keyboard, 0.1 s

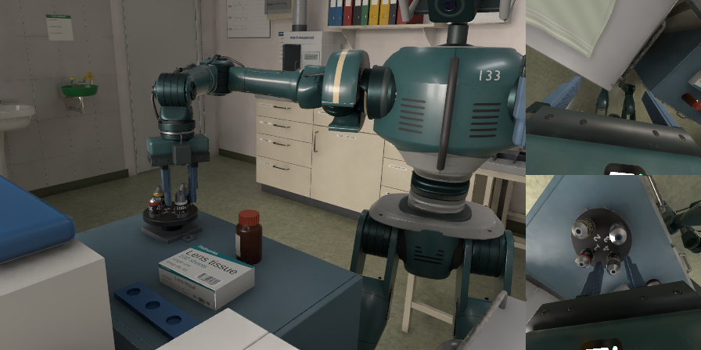R -161 296 807, -1 100 -1, 93 1 38, 37. L 341 97 449, 0 100 0, -92 0 38, 110. Base. Camera 381, 0 30 96, 100 0 0

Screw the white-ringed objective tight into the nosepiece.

R> r17 w1
